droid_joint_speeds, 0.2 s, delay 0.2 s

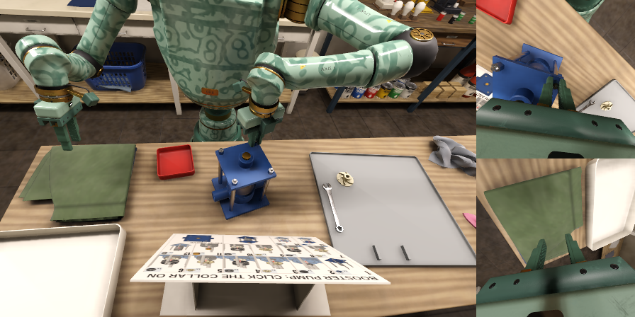R joints 22 35 -9 122 160 141 -134, 445 -315 172, 34 -2 -94, 91 25 33, 38. L joints 95 47 -102 127 114 -97 146, 355 176 189, -1 0 -100, -59 81 1, 12. Torso joints 390. Base. Camera 770 148 660, -59 -2 -81, -14 99 8

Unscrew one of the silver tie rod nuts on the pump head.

[0.00, 0.00, 0.00, 0.01, 0.00, 0.00, 0.00, 0.65, 0.00, 0.00, 0.00, 0.01, 0.00, 0.00, 0.01, 0.77, 0.000, 0.000, 0.000, 0.00]
